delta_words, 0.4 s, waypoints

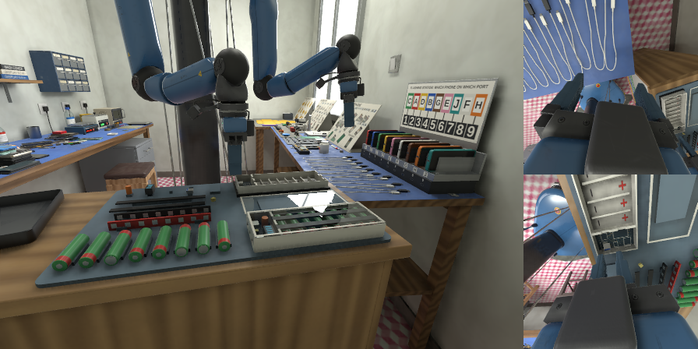R -64 177 554, 0 100 -1, 20 -1 -98, 21. L 290 95 804, 12 99 -9, -33 -4 -94, 94. Base. Camera 1102, 0 33 94, 100 -1 0

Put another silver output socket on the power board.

R left 82 down 2 near 39 ccw 1 close 1 L left 1 B500500500
